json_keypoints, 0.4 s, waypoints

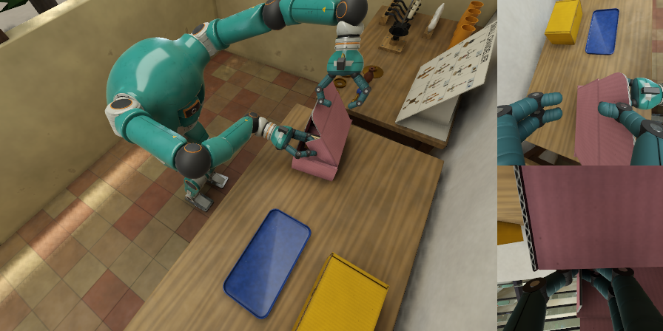R 670 -12 111, 99 0 -10, 0 100 2, 0, tips 0 -8 144, 12 7 146, -12 5 146. L 700 38 274, 25 -50 -83, -97 -8 -25, 46, tips 0 32 130, 12 -31 130, -12 -31 130. Base. Camera 747 -516 785, -30 44 -84, 87 48 -6
{"right": {"points": [550.2, -12.1, 122.9, 669.6, -21.6, 110.5, 669.5, -1.6, 110.8], "thumb": [0.0, -8.3, 144.2], "index": [11.5, 6.9, 145.6], "middle": [-11.5, 4.7, 146.4]}, "left": {"points": [670.0, 98.1, 373.2, 668.2, 35.1, 266.0, 731.7, 40.1, 282.1], "thumb": [0.0, 32.0, 129.8], "index": [11.5, -30.6, 130.2], "middle": [-11.5, -30.9, 130.3]}, "base": [0.0, 0.0, 0.000]}

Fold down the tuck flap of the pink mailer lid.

{"right": {"points": [550.5, -11.8, 122.2, 669.9, -21.7, 109.6, 669.8, -1.1, 109.9], "thumb": [0.0, 12.7, 132.4], "index": [11.5, -9.0, 137.2], "middle": [-11.5, -12.2, 137.5]}, "left": {"points": [652.6, 100.8, 359.9, 651.2, 37.8, 252.6, 714.8, 43.3, 268.8], "thumb": [0.0, 31.7, 129.6], "index": [11.5, -31.3, 130.0], "middle": [-11.5, -31.4, 130.0]}}
